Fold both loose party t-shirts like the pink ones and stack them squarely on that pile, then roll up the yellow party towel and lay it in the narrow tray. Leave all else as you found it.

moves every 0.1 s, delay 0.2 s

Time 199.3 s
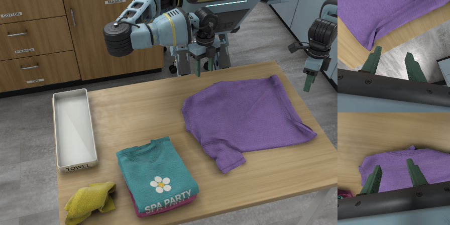C548 R535737515504599483583506555052e459688504 L627727487504599486552510585050e671668556

R511513510506506501500 L496504514503485502500
R512514511506506501500 L496505515503485502500
R512515511506506501500 L495505517502485501500
R511516510506505500497 L494505517502485501497
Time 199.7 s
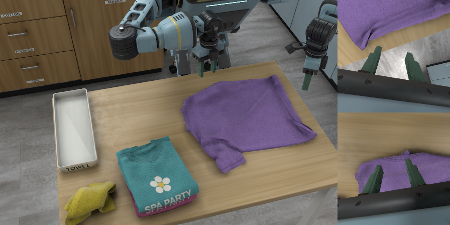C548 R539741518502599490587504549047e463691502 L626728492503599490536508593050e672668557

R509515509505505500500 L494506518502486502497
R507515507505505501500 L494506518503486502500
R506515505503503501500e507507499 L494505518503485502500e502496505
R505514502e504506499 L494505518502485501500
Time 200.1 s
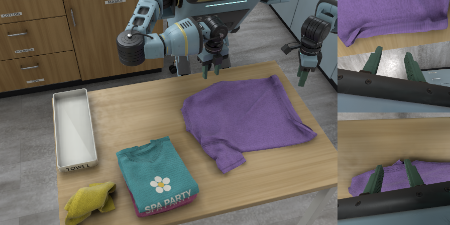C548 R543748522500600498591501542044e469695501 L623731499503600493515506599047e673668559

R504513502e502507499 L494505517502486501500
R503514502e501508499 L494506516503486502500
R502513501 L495505514503485502500
R502510501 L496503512502486502500
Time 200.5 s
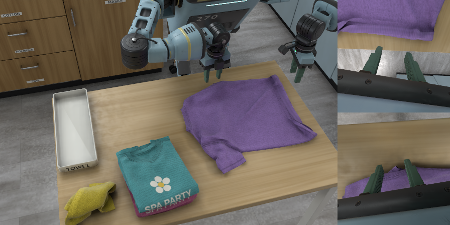C548 R545754523500600500591500541044e472699500 L620733507502600497492503600047e674666561

R501505501 L497501506501492501500
L499501502
hold
L500500500500500500500
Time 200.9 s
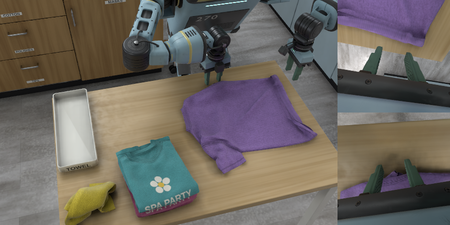C548 R546758524500600499591501541044e473701500 L619734511500600500476500597047e676667562

hold
R500500499
R501500496
R503501492
R504501490
R504501491
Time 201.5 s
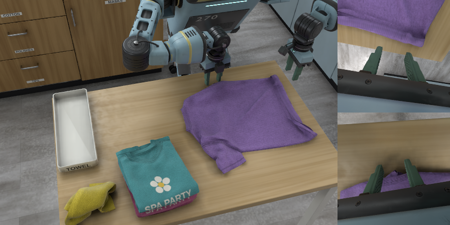C548 R546758523500600499591501541044e473701500 L619734511500600500476500597047e675667562

R503501493
R503502496
R502503498
R500504499
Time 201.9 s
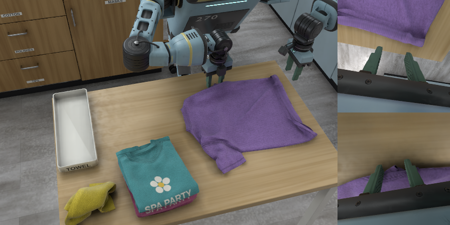C548 R548758519500600500591501541044e473701500 L619734511500600500476500597047e675667562

R500503500
hold
hold
hold
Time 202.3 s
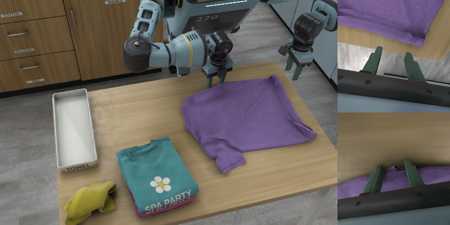C548 R548759519500600499591501541044e474702500 L619734511500600500476500597047e675667562

R500501500501500500492
hold
hold
hold
R500501500500500499494
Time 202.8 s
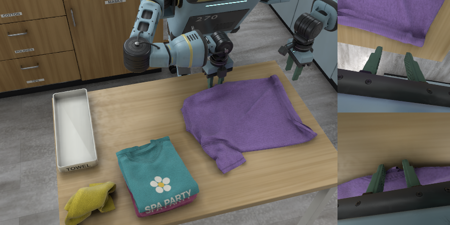C548 R548759519499600500591500541036e474702500 L619734511500600500476500597047e675667562

hold
hold
hold
R500501500500500500494
hold
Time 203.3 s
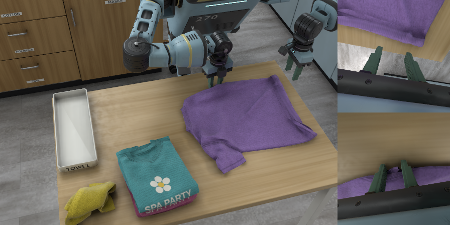C548 R548759519500600500591500541030e473702500 L619734511500600500476500597047e675667562

hold
hold
R500501500500500500493
hold
hold
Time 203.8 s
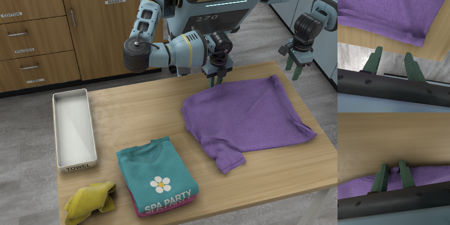C548 R548759519500600500591500541018e473702500 L619734511500600500476500597047e675667562

hold
R500501500501500500494
hold
hold
hold
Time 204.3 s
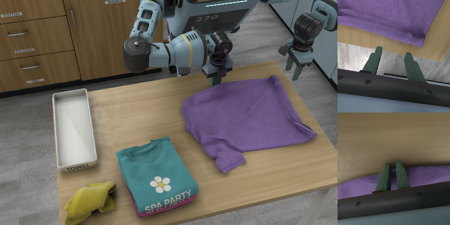C548 R548759519500600500591500541011e473702500 L619734511500600500476500597047e675667562

R500501500500500500496
hold
R500501500500500500503
hold
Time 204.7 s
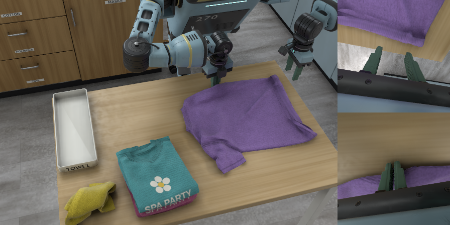C548 R548759519500600500591500541005e473702500 L619734511500600500476500597047e675667562

R500501500500500500495
hold
hold
hold
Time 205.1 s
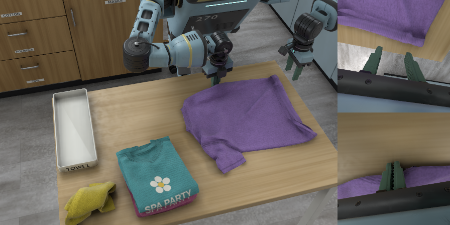C548 R548759519500600500591500541003e473702500 L619734511500600500476500597047e675667562

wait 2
R499499501
R498496503
R496495506
R494495508
R492495509
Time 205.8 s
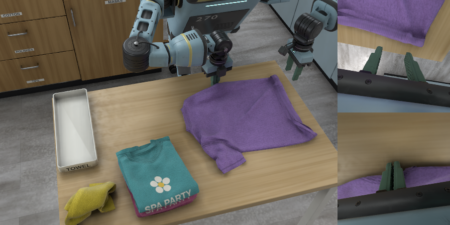C548 R548758519500600500591500541003e473702500 L619734511500600500476500597047e675667562

R491496510
R491497512
R491497512
R490498512
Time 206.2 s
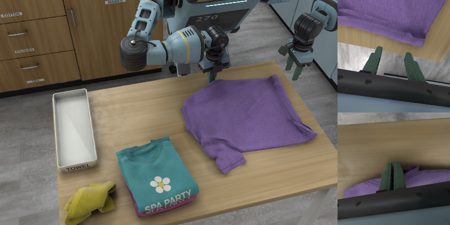C548 R544757524500600500591500541003e471701501 L619734511500600500476500597047e675667562

R491499510e493496501
R495500506
hold
R500500501
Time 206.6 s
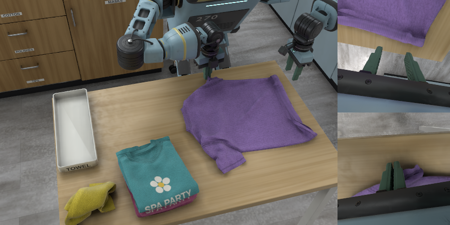C548 R540756528500600500591500541003e468700501 L619734511500600500476500597047e675667562

hold
R500500500
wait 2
R497499502502500500500 L498502502
R493497504504499501500 L495505507
R489495506505498501500 L493508511
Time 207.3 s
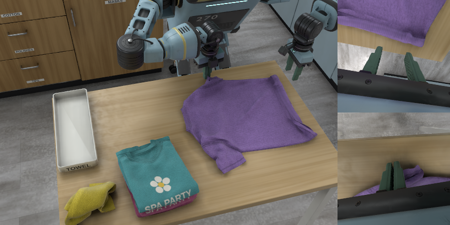C548 R540756529500600501591500541003e468700501 L619734511500600500476500597047e675667561

R487495507506499501500 L491509512
R487496507506499502500 L490510513
R487497507506498502500 L489511514
R488499506506498501500 L489511515
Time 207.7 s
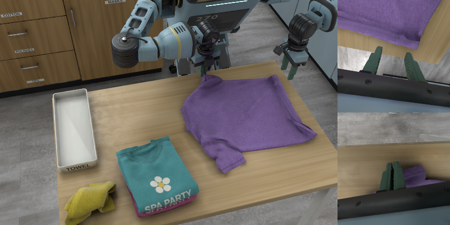C548 R535754531498600508591498542003e464700503 L615738515500600500476500597047e676668561

R488501506505498501500 L489511515
R489502506505498501500 L490511514e496500496
R489504505505498501500 L490511514
R490505504505498501500 L491509512
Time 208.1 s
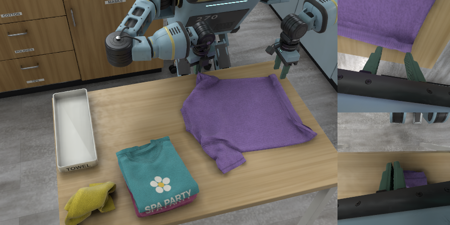C548 R530754534496599516589496545003e458700505 L611743522500600500476500597047e675669560

R491505504504497501500 L492508511
R494503502503498500500 L495505508
L498502503
hold
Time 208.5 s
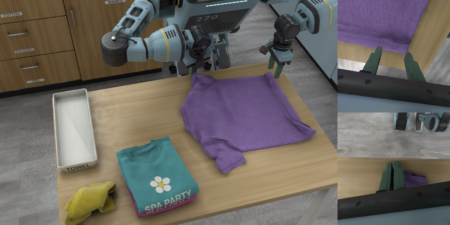C548 R526756536494597523588494548003e454702507 L607746527500600500476500597047e674669558

L500500500
hold
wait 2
L497505504
L494510508500501500500
